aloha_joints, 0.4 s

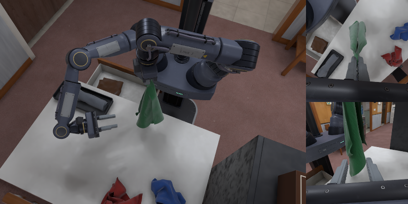R joints 30 72 29 54 14 111 -124, 481 -174 1003, -59 80 -13, 81 59 -1, 40. L joints -21 39 53 66 -39 106 -171, 384 -56 1274, 1 0 -100, 84 54 1, 2. Torso joints 589. Base. Camera 800 98 1940, -45 -13 -88, -36 93 5
[-0.361, 0.686, 0.921, 1.159, -0.674, 1.852, -2.986, 0.02, 0.523, 1.255, 0.498, 0.941, 0.247, 1.931, -2.166, 0.36, 0.589, 0.000, 0.000, 0.000]

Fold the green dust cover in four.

[-0.345, 0.707, 0.973, 1.159, -0.703, 1.867, -3.001, 0.00, 0.511, 1.282, 0.501, 0.911, 0.240, 1.964, -2.178, 0.36, 0.590, 0.000, 0.000, 0.000]
